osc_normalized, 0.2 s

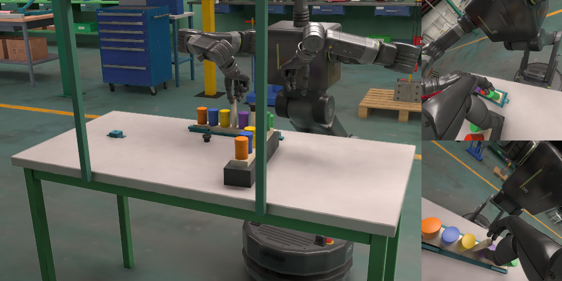R 399 -89 138, 0 0 -100, -100 -3 0, 25, tips 15 27 124, 24 67 125, 6 67 125, -10 40 66, -22 39 60. L 375 159 202, 0 0 -100, 50 87 0, 60, tips 15 -9 125, 24 -84 125, 6 -84 125, -10 -40 66, -22 -39 59. Base. Camera 1934 921 632, -76 -56 -34, -58 81 -3

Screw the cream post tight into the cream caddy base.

[0.002, 0.002, -0.002, -0.001, 0.002, -0.062, 0.65, 0.000, 0.020, 0.000, 0.000, -0.025, 0.000, 0.000, -0.024, 0.000, 0.000, 0.000, 0.000, 0.000, 0.000, 0.000, 0.000, 0.000, 0.000, 0.000, 0.000, 0.000, -0.26, 0.000, 0.000, 0.000, 0.000, 0.000, 0.000, 0.000, 0.000, 0.000, 0.000, 0.000, 0.000, 0.000, 0.000, 0.000, 0.000, 0.000, 0.000]
